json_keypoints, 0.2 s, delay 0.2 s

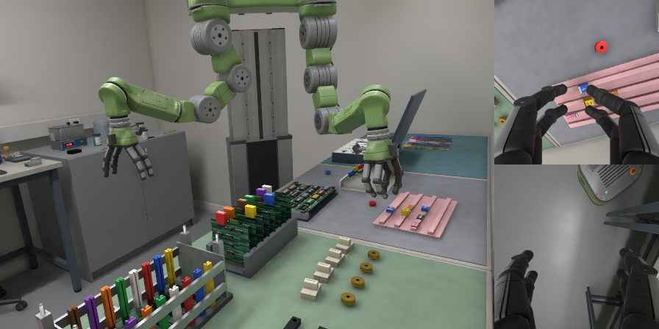R 228 -519 141, 0 0 -100, 57 82 0, 126, tips 18 -74 147, 18 74 147, -18 74 147, -18 -74 147. L 521 203 78, 14 7 -99, -34 94 2, 28, tips 18 22 147, 18 -22 146, -18 -22 147, -18 22 147. Base. Camera 1348 -353 425, -95 19 -26, 21 98 -6
{"right": {"points": [228.4, -519.1, 260.5, 186.3, -578.8, 140.5, 269.8, -458.9, 140.5], "thumb": [18.4, -73.8, 146.7], "index": [18.4, 73.7, 146.7], "middle": [-18.4, 73.7, 146.7], "ring": [-18.4, -73.7, 146.7]}, "left": {"points": [505.1, 194.2, 196.9, 513.2, 225.5, 78.9, 529.8, 180.5, 77.8], "thumb": [18.2, 21.7, 146.6], "index": [18.4, -22.3, 146.4], "middle": [-18.4, -22.1, 146.9], "ring": [-18.4, 22.1, 146.8]}, "base": [0.0, 0.0, 0.000]}

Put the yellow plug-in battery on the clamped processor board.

{"right": {"points": [228.8, -518.8, 260.3, 186.5, -578.6, 140.4, 270.0, -458.7, 140.2], "middle": [-18.4, 73.6, 146.7]}, "left": {"points": [549.3, 242.3, 176.0, 553.0, 276.8, 58.7, 583.5, 239.6, 58.5], "thumb": [18.2, 21.8, 146.6], "index": [18.4, -22.4, 146.3], "middle": [-18.4, -21.5, 146.4], "ring": [-18.4, 21.5, 146.6]}, "base": [0.0, -0.1, 0.000]}
